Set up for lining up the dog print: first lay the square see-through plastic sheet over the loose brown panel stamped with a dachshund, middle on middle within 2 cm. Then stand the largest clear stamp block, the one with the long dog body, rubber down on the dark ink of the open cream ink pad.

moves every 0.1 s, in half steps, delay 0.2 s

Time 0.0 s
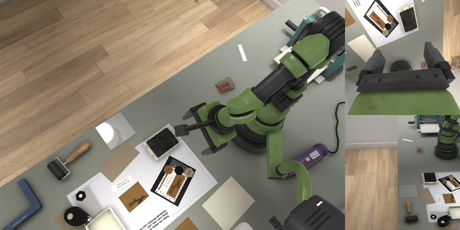C566 R521653303465594506453478586094

hold
R494502502497506500500
R486504505493516498500
R473510507488534497500
R461514511481552494500
R454520512475566493500
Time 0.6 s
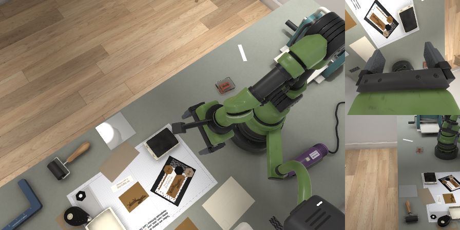C566 R519653304466594505459480589094

R452520513471572491500
R454520512470574493500
R457518512470574493500
R458518511470574493500
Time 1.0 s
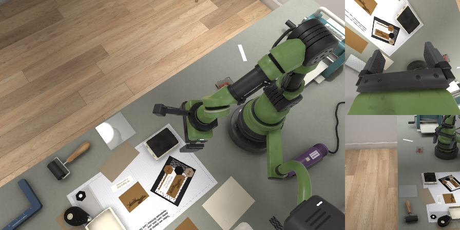C566 R511657306473596503497496600094

R460518510470574493500
R459520508470572493500
R462520509470572493500
R463518507470572493500
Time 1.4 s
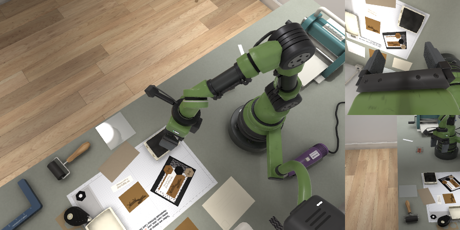C566 R504660308478597496543514589094

R463518507470574493500
R463518507468574491500
R463518507467572489500
R463518507467572489500
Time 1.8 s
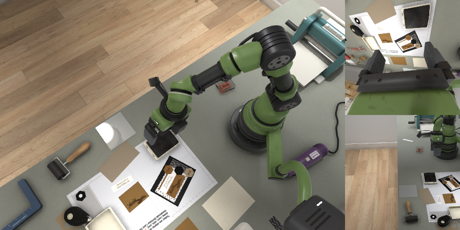C566 R497664309479597487578525557094

R463518507469572488500
R465520506468572487500
R465520506468570487500
R466520508467570485500
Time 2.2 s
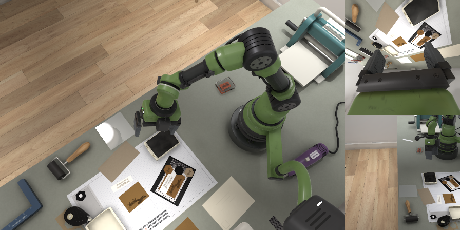C566 R490667310478595477596525511094

R466520508467570485500
R466520508465572483500
R463522507465570483500
R463522507465570483500
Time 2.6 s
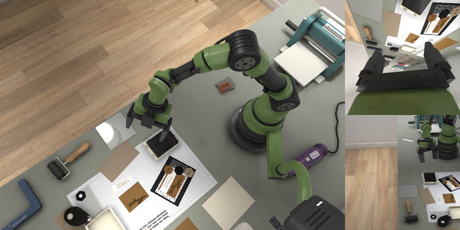C566 R484671312474591468592513463094

R463522507466568481500
R464522509466568481500
R464524509463568480500
R464526509463568480500
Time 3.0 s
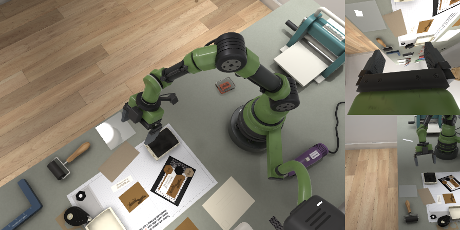C566 R477675313469587461568491427094

R463526507463568480500
R462528509462566479500
R460530510460566480500
R460532510460566480500
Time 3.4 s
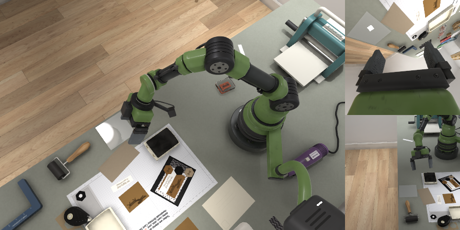C566 R471680314462582456529465411094

R458534511460566480500
R458538511457564479500
R457542512456564480500
R455548513456562480500
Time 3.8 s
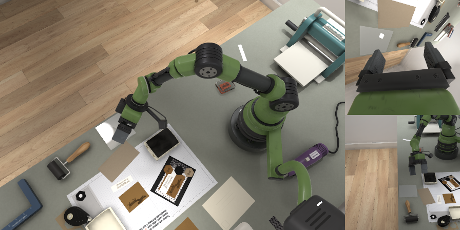C566 R463686316454576454486442419094

R454556512459558481500
R461554511468546487500
R470546507481528494500
R482530506490514500500
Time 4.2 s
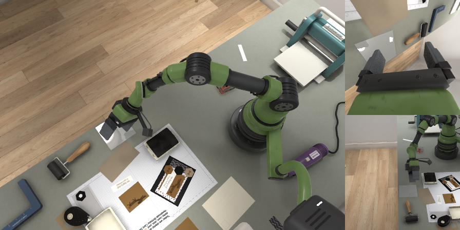C566 R455695318445569453452428449094

R490516503
R497506502
hold
hold
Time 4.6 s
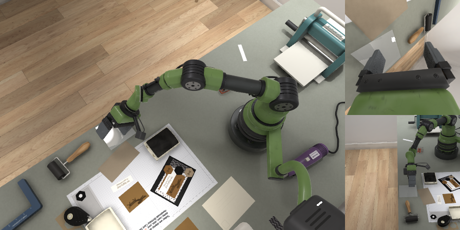C566 R452700319442567454447426459094

R498508501
R496518501
R496526501503500500500
R497526502
R504518512
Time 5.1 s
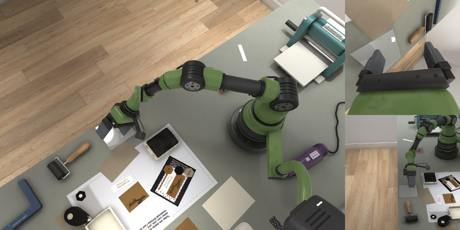C566 R452701319442567454447426459094

R511508524
R520506537
R525506544
R527504550500502500500
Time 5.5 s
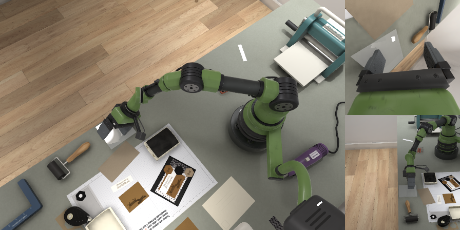C566 R452704321441567454448426458093

R528506551
R528506551
R529506553502502499500
R528506551
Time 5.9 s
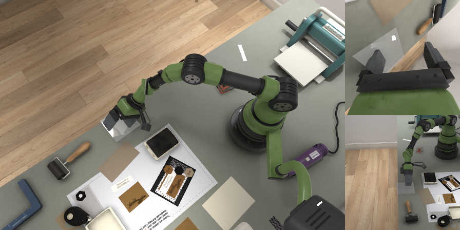C566 R456704329441567455447425459093

R528506551
R528506551
R528506551
R526506545
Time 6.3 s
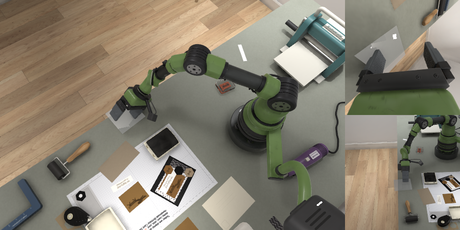C566 R461704339440567455447426459093

R522506536502502499500
R514506522
hold
hold
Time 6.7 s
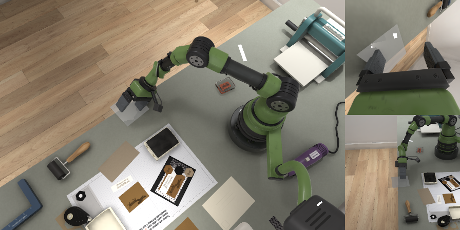C566 R465704347440567456447426460093

hold
R502494503
R502484506
R500476520500498500500
R497474540498498501500
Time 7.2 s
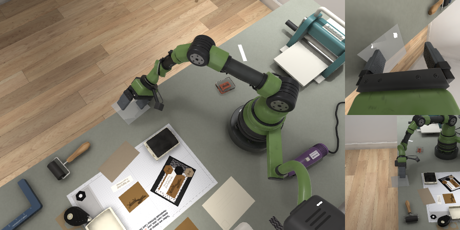C566 R466704348440567456446426460093

R498480568498496504500
R501490589496494505500
R504506586
R507520570
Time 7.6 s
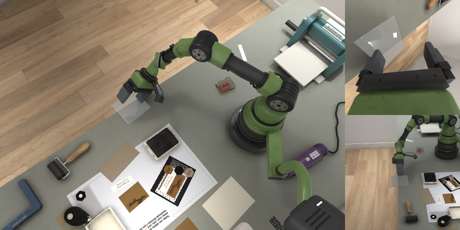C566 R466700354440566455447425460094

R500538537
R490550507
R475554479
R463548463
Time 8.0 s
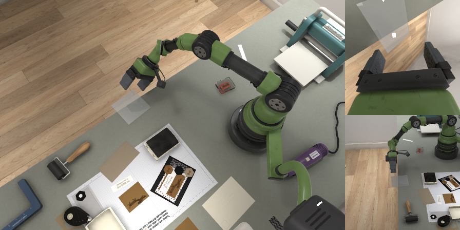C566 R466703367440565453449424459094

R461536461
R469522471
R481500484
R492480493498500501460
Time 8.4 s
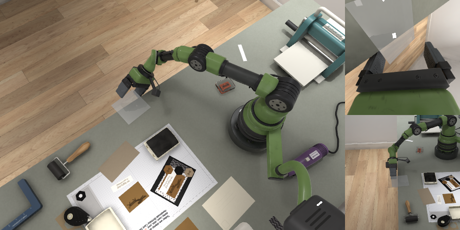C566 R461712362440565453449424459094

R500458500498500501460
R501444502500500500460
R501446502500500500462
R503458500
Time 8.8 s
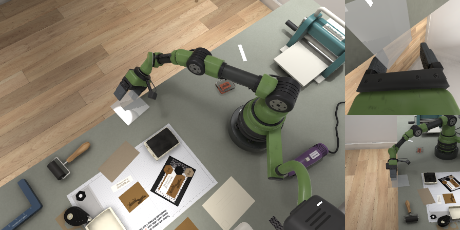C566 R459709360440565453449424460066

hold
R500490500
hold
R500500500500500500472
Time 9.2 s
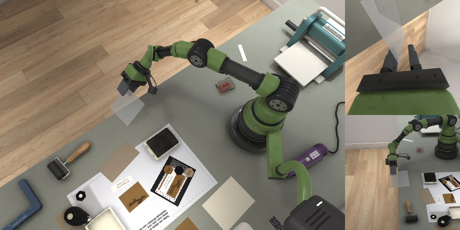C566 R459701360440565453449424460028

hold
R500500500
hold
hold
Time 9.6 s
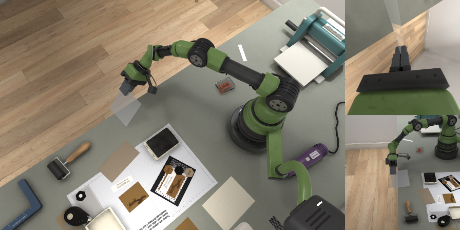C566 R459701360440564453450423460000

hold
R506494491
R510486480
R515476459
R517472443
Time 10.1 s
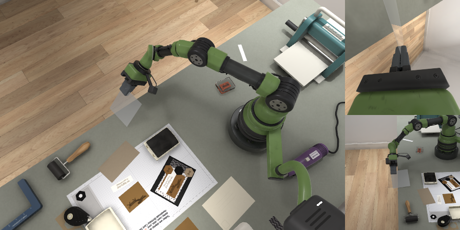C566 R459700360440564452449423460000

R519472421
R519474404500500500500
R518476387498502501500
R518480377
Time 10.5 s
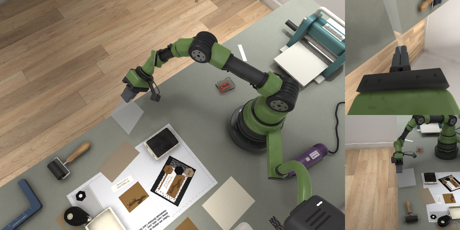C566 R462696349440565453449424460000

R518486370498502501500
R517490368
R515494365498500501500
R513496363497500502500
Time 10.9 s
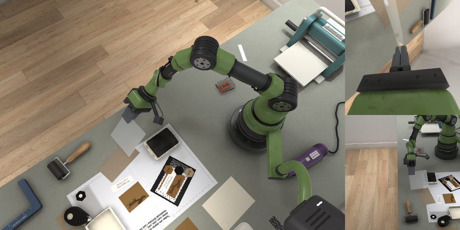C566 R466692326439564454449423461000

R513502359497502502500
R513506359
R512512364
R512516379498500501500
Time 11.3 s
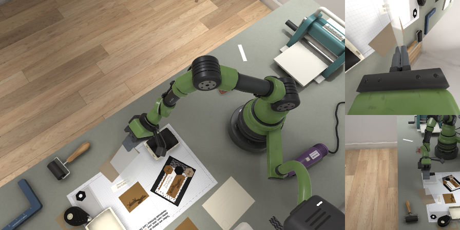C566 R468692301437563454450422462000

R509516408
R506516438
R502510469
hold
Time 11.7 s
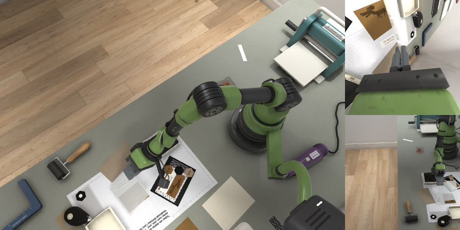C566 R470695281437563454450422462000

hold
hold
R500506500498500501500
R501514502498502501500
R501518502498502501500
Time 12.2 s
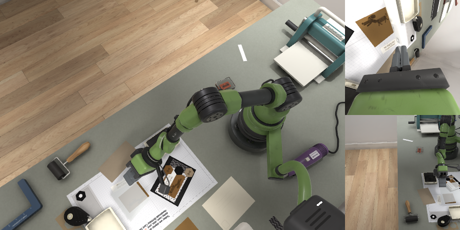C566 R470696279437562454450422463000

R500518500498502501540
R500512500498500501540
R500506500500500500536
R500502500500500500500
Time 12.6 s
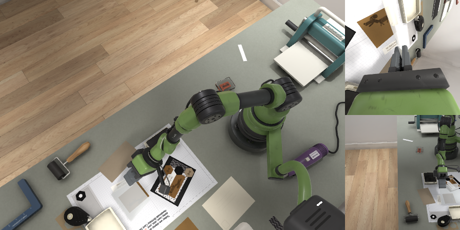C566 R471698279436561454450421464014

hold
hold
hold
R500512500500500500520
R501524502
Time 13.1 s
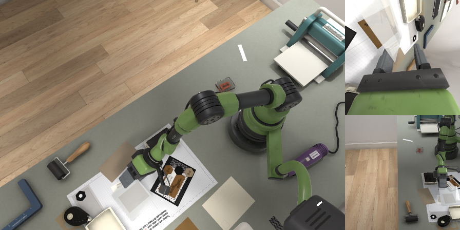C566 R471699279436561453451421464050

R508530507
R517528513
R527518520
R532506523
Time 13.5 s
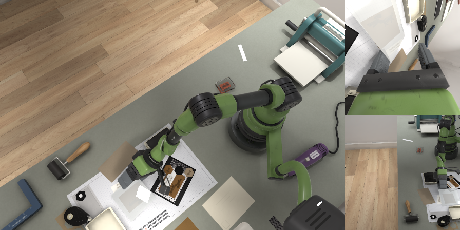C566 R471703279436561453451421464070

R531486525
R529468526
R536456535498494497500
R547454547495488496524
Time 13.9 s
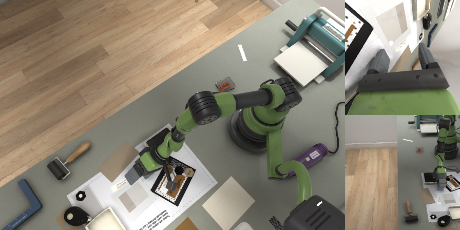C566 R476704283436561453451421464070

R552462554491482492500
R552472554490476490500
R548480549488472487500
R548486544489470486500
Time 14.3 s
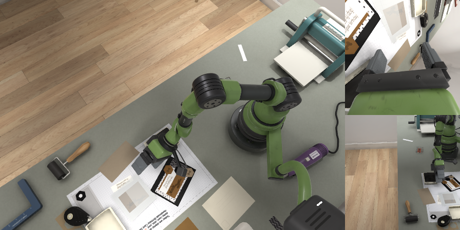C566 R484696291440561448451421463094

R547490543491470484500
R545492541491470484500
R543494541493470483500
R541496539491468482500
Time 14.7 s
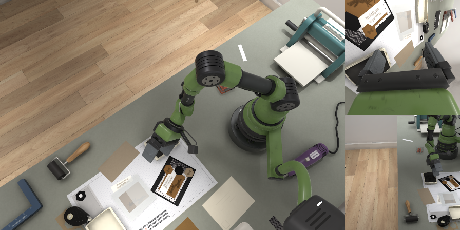C566 R493693299456562435451422460094

R541496539494468482500
R543498541496468481500
R544498542497466480500
R544498542499464478500
